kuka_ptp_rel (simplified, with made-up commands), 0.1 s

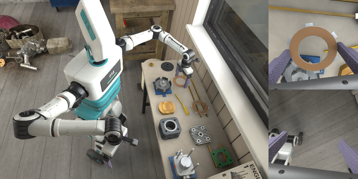R joints -15 128 26 110 -53 83 -148, 382 -335 305, 0 0 -100, 0 -100 0, 128. L joints 85 67 -88 90 87 -87 73, 475 423 115, 1 1 -100, 76 -64 0, 118. Torso joints 388. Base. Camera 593 -576 1188, -29 55 -79, 88 47 1

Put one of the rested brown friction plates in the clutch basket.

R: PTP_REL {A1 0.06, A2 -0.06, A3 -0.03, A4 0.03, A5 -0.02, A6 0.02, A7 -0.01}
L: PTP_REL {A1 -0.11, A2 2.99, A3 0.64, A4 5.96, A5 0.09, A6 -0.40, A7 5.60}
L: GRIP(108.2)
